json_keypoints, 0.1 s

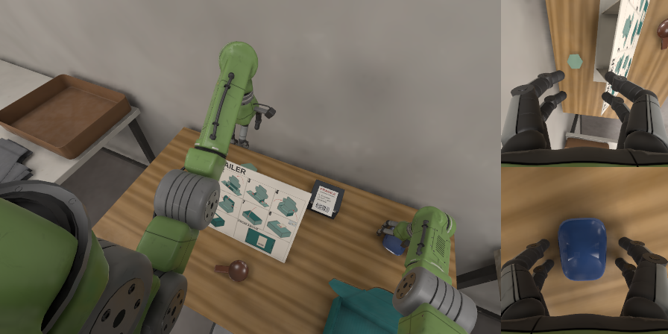R 565 -401 802, 18 -8 -98, -42 -91 0, 102, tips 19 -59 146, 18 59 147, -18 60 147, -18 -60 146. L 593 197 1150, 14 -2 -99, -98 13 -14, 59, tips 19 38 147, 18 -38 146, -18 -37 146, -18 38 147. Base. Camera 105 22 1673, 57 19 -80, 31 -95 0
{"right": {"points": [543.9, -391.5, 919.7, 590.9, -345.8, 802.1, 539.6, -456.8, 802.1], "thumb": [18.5, -59.2, 146.3], "index": [18.4, 59.1, 146.7], "middle": [-18.4, 59.5, 146.9], "ring": [-18.4, -59.5, 146.4]}, "left": {"points": [576.5, 199.3, 1269.0, 554.2, 202.6, 1144.7, 631.9, 192.2, 1155.6], "thumb": [18.6, 37.5, 146.7], "index": [18.4, -37.6, 146.3], "middle": [-18.4, -37.4, 146.4], "ring": [-18.4, 37.7, 146.7]}, "base": [0.0, 0.0, 0.000]}

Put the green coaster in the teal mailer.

{"right": {"points": [546.5, -393.5, 924.2, 590.8, -346.4, 806.0, 539.4, -457.6, 805.9], "thumb": [18.5, -59.3, 146.3], "index": [18.4, 59.6, 146.0], "ring": [-18.4, -59.1, 146.5]}, "left": {"points": [576.5, 199.3, 1268.9, 554.1, 202.6, 1144.6, 632.0, 192.1, 1155.6], "thumb": [18.6, 37.7, 146.7], "index": [18.4, -38.0, 146.4], "middle": [-18.4, -37.1, 146.0], "ring": [-18.4, 38.0, 146.7]}}
